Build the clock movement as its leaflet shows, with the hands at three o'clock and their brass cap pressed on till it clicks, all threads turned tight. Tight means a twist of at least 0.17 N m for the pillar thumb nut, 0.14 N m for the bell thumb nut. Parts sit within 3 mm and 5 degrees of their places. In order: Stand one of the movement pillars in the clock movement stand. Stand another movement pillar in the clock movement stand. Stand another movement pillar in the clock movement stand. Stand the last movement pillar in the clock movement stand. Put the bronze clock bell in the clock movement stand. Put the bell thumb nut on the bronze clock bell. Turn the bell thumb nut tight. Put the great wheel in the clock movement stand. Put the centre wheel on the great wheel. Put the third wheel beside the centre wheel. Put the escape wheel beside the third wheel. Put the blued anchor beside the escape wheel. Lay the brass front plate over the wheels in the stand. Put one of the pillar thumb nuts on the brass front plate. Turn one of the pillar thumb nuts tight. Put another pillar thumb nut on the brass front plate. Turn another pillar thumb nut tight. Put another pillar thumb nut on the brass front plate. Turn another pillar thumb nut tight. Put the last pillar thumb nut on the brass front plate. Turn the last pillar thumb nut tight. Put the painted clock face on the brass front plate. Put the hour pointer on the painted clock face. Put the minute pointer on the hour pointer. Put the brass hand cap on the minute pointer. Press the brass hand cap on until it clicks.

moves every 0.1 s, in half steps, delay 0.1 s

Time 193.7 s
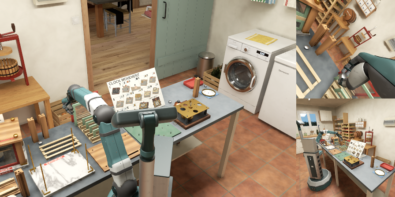C532 R389742601510599512428499569017t515530624i521562625m504563626e457680505

R525436465
R513464480
R506486493t499507498i500496499m501496498
Rt499505499i500497499
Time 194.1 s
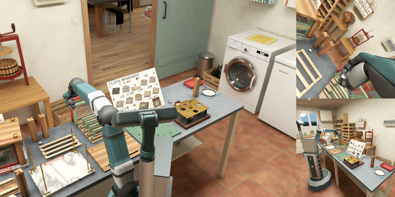C532 R394729594511599512428499569017t515530624i521562625m504563626e462675498

hold
R498500500
Rt500507498m500497499 B497500502
B492500506
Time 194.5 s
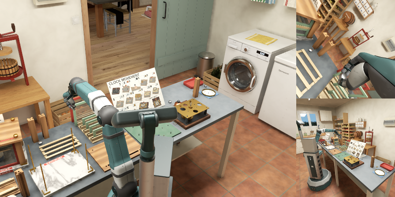C532 R394728594511599512428500569018t515529625i521561625m504563625e462675498

B486500511
B481500516
B475500521
B470499526
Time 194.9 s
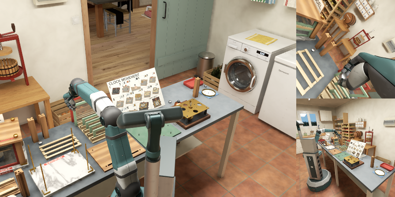C532 R396729591511599512426500567018t515529624i521562625m504563625e466676496

R501498498 B464499531
B459499534
B454498538
B449498543
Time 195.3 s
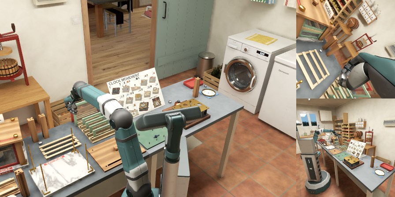C532 R400729580510599513420500561018t515529624i521562625m504563625e478675492

B444498546
B440497548
B437497553
R499500497 B434497555
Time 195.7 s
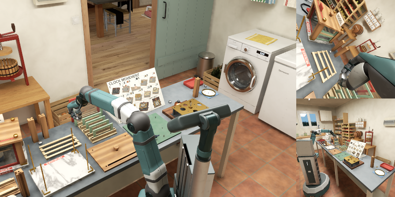C532 R409728565508599514413500550018t515529624i521562625m504563625e498675488

B431496557
B428496560
B425496561
B424495562
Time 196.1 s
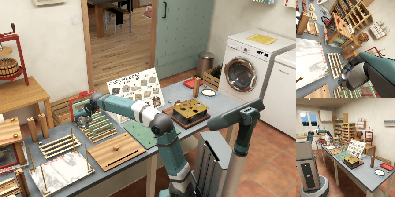C532 R422729547505599515406500535018t515529624i521562625m504563625e523675486

B423495565
B422495564
B421495564
B421495565
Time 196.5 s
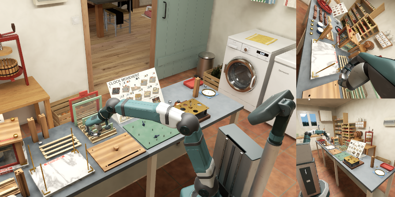C532 R440729531502599516401500517018t515529624i521562625m504563625e551675489

R499500498 B421495564
B422495563
B423495563
B426495561
